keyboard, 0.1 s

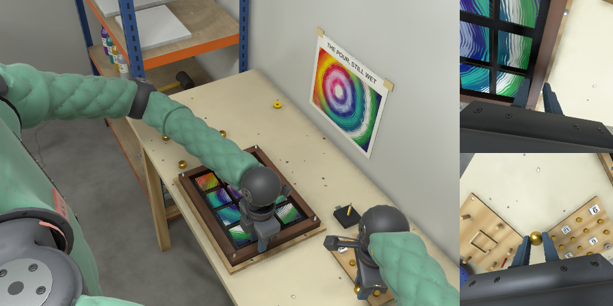R 275 917 525, -1 100 0, 4 0 100, 24. L 63 983 690, 0 100 0, 47 0 -88, 27. Base. Camera 1029, -1 70 72, 100 1 0

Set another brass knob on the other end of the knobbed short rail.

R> x24 L> a5 r17 w8
